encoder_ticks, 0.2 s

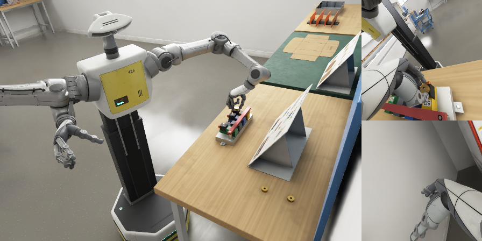R joints -50 114 65 144 -151 70 -11, 530 -323 427, 85 42 -31, 48 -86 17, 104, tips 9 -10 133, 25 112 135, 7 113 135, -11 113 131. L joints -2 89 -19 89 -65 96 44, 335 533 95, 0 0 -100, 66 75 0, 26, tips 15 -29 134, 25 -70 135, 7 -72 135, -11 -45 65. Torso joints 801. Base. Camera 1237 -405 935, -70 43 -57, 59 80 -11
1483,3349,2790,3686,325,2844,1919,104,9,-10,133,25,112,135,7,113,135,-11,113,131,2028,3059,1835,3060,1314,3136,2550,26,15,-29,134,25,-70,135,7,-72,135,-11,-45,65,801,0,0,2048

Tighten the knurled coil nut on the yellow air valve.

1483,3349,2789,3686,325,2844,1919,104,9,-10,133,25,112,135,7,113,135,-11,113,131,1863,3092,1929,3070,1442,2975,2693,27,15,-29,135,25,-72,135,7,-72,135,-11,-44,69,801,0,0,2048
